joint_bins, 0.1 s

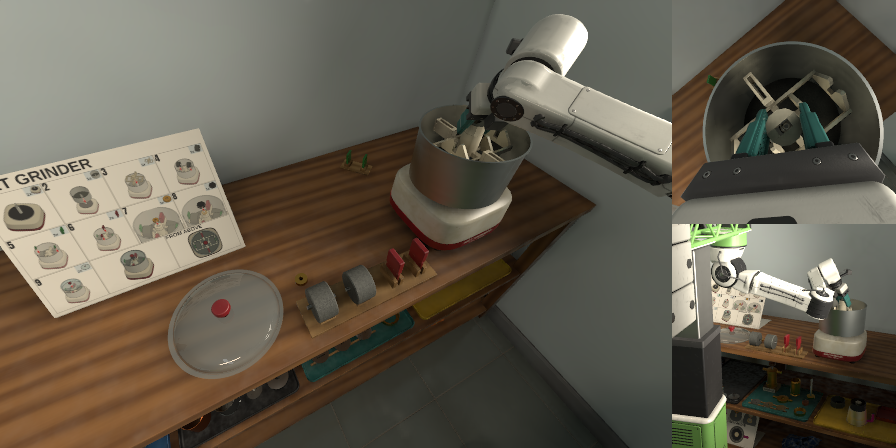R joints 96 73 -86 113 46 -80 -124, 759 -451 1071, 43 -38 -82, -67 -74 0, 42. Torso joints 484. Base. Camera 503 146 1402, 51 -41 -75, -63 -78 0

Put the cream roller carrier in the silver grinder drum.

128 126 126 127 125 129 128 89 128 128 128 128
